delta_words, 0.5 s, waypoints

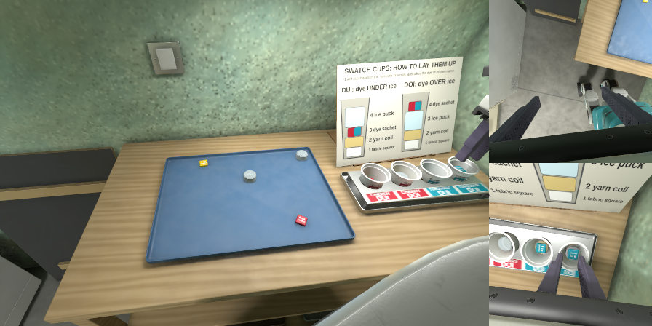R 603 389 447, 0 100 0, 99 0 11, 31. L -373 66 26, 0 100 0, 88 0 47, 128. Base. Head -28 43. Camera 492, 0 68 73, 100 0 0

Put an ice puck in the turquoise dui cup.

R left 116 up 20 away 2 cw 1 open 16 L right 0 B500500500 E500500
